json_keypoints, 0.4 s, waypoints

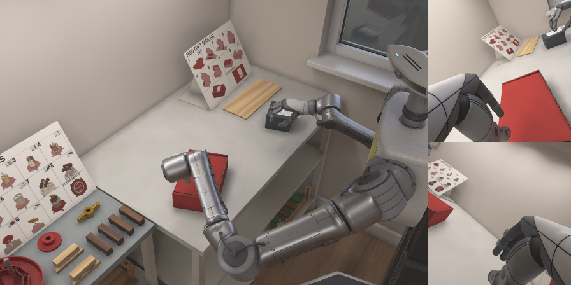R 512 -358 128, 54 7 -84, 83 10 54, 25, tips 15 30 134, 25 71 136, 7 71 135, -11 72 131. L 694 111 152, -1 -22 -97, -51 84 -19, 9, tips 16 -32 134, 17 -68 136, 7 -47 81, -11 -44 72. Base. Camera 164 1114 1257, 30 -70 -64, -92 -40 1
{"right": {"points": [447.9, -366.1, 229.1, 493.3, -360.2, 116.0, 531.1, -355.5, 140.4], "thumb": [15.1, 29.9, 134.4], "index": [25.0, 71.4, 135.7], "middle": [6.6, 71.3, 135.1], "ring": [-11.5, 72.0, 131.5]}, "left": {"points": [695.5, 137.3, 268.9, 686.7, 122.7, 149.2, 701.2, 98.5, 154.6], "thumb": [15.6, -32.5, 134.2], "index": [16.7, -67.8, 135.8], "middle": [6.7, -47.0, 80.7], "ring": [-10.6, -43.6, 71.5]}, "base": [0.0, 0.0, 0.000]}

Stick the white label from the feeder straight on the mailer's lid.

{"right": {"points": [345.4, -505.5, 212.8, 409.8, -498.9, 109.4, 442.3, -495.3, 139.4], "thumb": [15.0, 29.9, 134.4], "index": [24.9, 70.8, 135.9], "middle": [6.5, 71.2, 135.4], "ring": [-11.5, 72.1, 131.5]}, "left": {"points": [709.1, 146.3, 268.2, 696.1, 130.6, 149.1, 711.3, 106.4, 154.1], "thumb": [15.5, -32.3, 134.5], "index": [16.4, -68.5, 135.9], "middle": [6.8, -46.8, 80.7], "ring": [-10.5, -43.5, 71.7]}, "base": [-0.2, 0.0, 0.000]}
